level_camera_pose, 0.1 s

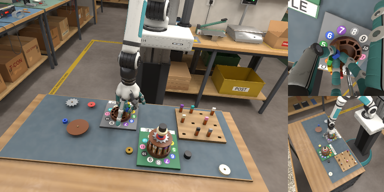R -31 554 621, 0 100 0, -81 0 59, 11, tips 0 -14 146, 100 -32 140, 8 10 147, -8 11 146, -89 -29 145. Base. Camera 639, 5 60 80, 100 -8 0
R492639405500600500419500559011t500500500i500500500m500500500r500500500l500500500 B500500500

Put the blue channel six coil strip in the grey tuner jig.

R493637405500600500419500559024t500493500i507498495m504506500r496505500l486495492
